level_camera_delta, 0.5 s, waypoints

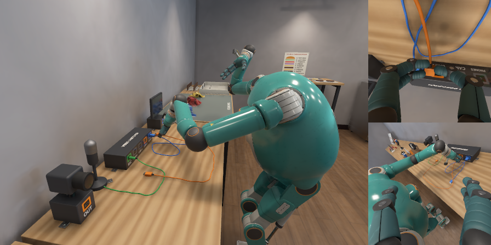R 275 119 1161, -54 49 -68, -58 37 73, 126, tips 0 -75 146, 12 74 147, -12 74 147. L -125 440 1016, -45 87 22, -25 11 -96, 11, tips 0 17 131, 12 -8 131, -12 -15 132. Base. Camera 518, 0 34 94, 100 0 0

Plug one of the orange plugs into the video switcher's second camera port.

R500500500 L478544481497500493489t500480487i500515491m500518490 B500500500
